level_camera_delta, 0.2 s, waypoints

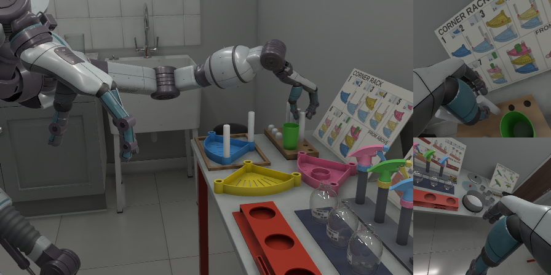R -195 266 694, 0 100 0, 94 0 -34, 119, tips 21 -14 152, 30 130 154, 6 130 155. L 340 497 1552, 0 100 0, -93 0 -38, 24, tips 22 -37 152, 34 -82 154, 9 -80 154. Base. Camera 624, 0 35 94, 100 1 0

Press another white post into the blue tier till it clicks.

R500500500t500500500 L500505500500500500504t500503501i500500501m500499501 B500500500
